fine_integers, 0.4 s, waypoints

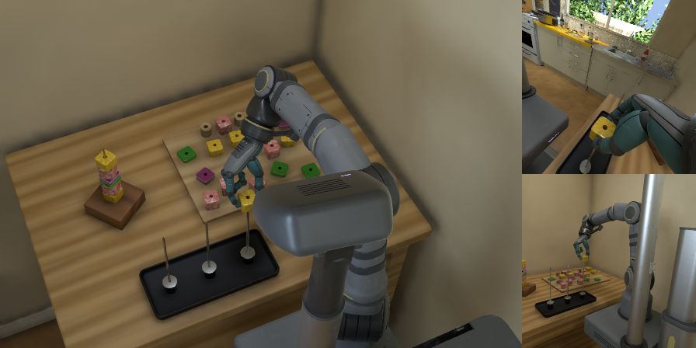R 327 90 221, -43 -3 -90, -6 100 0, 17, tips 13 18 105, 12 59 105, 5 37 53. Base. Camera -440 434 1368, 56 -27 -79, -41 -91 2
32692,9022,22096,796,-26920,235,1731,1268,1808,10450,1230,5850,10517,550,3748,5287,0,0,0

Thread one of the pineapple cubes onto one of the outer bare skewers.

32692,9058,14009,793,-26926,237,185,1350,2630,10322,1339,5072,10360,549,3699,5354,-5,1,0
